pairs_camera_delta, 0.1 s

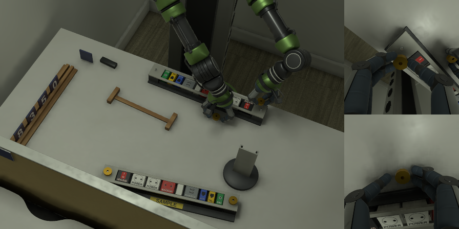R 162 5 1824, -4 54 84, -86 -44 25, 36, tips 0 -27 146, 12 26 147, -12 26 146. L 314 -49 1786, -7 49 87, -96 20 -19, 18, tips 0 18 145, 12 -16 146, -12 -18 146. Base. Camera 1543, 4 -54 -84

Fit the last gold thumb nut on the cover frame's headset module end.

R: position x=+0 y=+0 z=+0 grip=-10 thumb thumb_x=+0 thumb_y=+5 thumb_z=+0 index index_x=+0 index_y=-5 index_z=+0 middle middle_x=+0 middle_y=-5 middle_z=+0 | L: position x=+0 y=+0 z=+0 grip=-14 thumb thumb_x=+0 thumb_y=-12 thumb_z=-4 index index_x=+0 index_y=+11 index_z=-4 middle middle_x=+0 middle_y=+12 middle_z=-4 | base forward=+0 left=+0 turn_left=+0.0
